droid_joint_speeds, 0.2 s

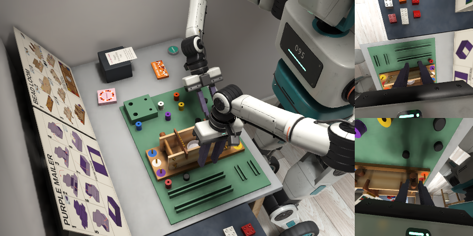R joints 95 55 -114 118 -61 40 -50, 364 -69 84, -9 67 -74, -100 -5 7, 31. L joints 118 30 -117 105 -78 71 -17, 472 129 157, 15 1 -99, 99 8 15, 33. Torso joints 324. Base. Camera 758 681 1114, -20 -60 -78, -95 32 0

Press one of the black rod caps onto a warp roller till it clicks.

[0.00, 0.01, 0.01, 0.00, 0.01, 0.01, -0.01, 0.76, 0.00, 0.00, 0.01, 0.00, 0.00, 0.00, -0.02, 0.74, 0.000, 0.000, 0.000, 0.00]
